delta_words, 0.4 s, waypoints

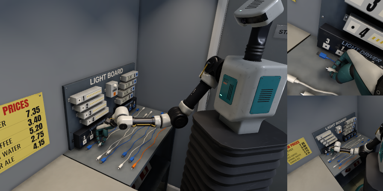R -209 682 914, -10 97 -24, -89 1 45, 2, tips 16 33 124, 17 55 125, 6 45 63, -10 43 56, -22 41 51. Base. Camera 701, 2 38 93, 100 -6 0

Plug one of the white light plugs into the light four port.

R down 5 tipaway 0 close 2t501509498i501493498m500500500r500500500l501499500 B500500500
